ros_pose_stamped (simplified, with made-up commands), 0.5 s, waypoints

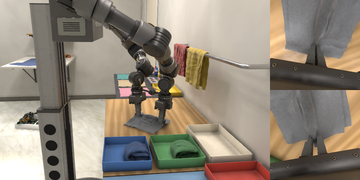R 462 -32 43, -7 5 -100, 58 82 0, 12. L 340 54 42, 8 -5 -100, -57 -82 0, 3. Base. Camera 300 -1165 537, 1 96 -28, 100 -1 1
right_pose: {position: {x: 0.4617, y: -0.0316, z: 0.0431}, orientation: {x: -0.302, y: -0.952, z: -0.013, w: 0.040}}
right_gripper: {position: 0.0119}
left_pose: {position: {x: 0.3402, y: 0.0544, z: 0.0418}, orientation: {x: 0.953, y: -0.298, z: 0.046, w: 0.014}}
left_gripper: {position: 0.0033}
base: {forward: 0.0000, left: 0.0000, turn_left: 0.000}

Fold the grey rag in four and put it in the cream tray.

right_pose: {position: {x: 0.4617, y: -0.0320, z: 0.0796}, orientation: {x: -0.302, y: -0.952, z: -0.013, w: 0.040}}
right_gripper: {position: 0.0061}
left_pose: {position: {x: 0.3403, y: 0.0542, z: 0.0797}, orientation: {x: 0.952, y: -0.304, z: 0.045, w: 0.013}}
left_gripper: {position: 0.0000}
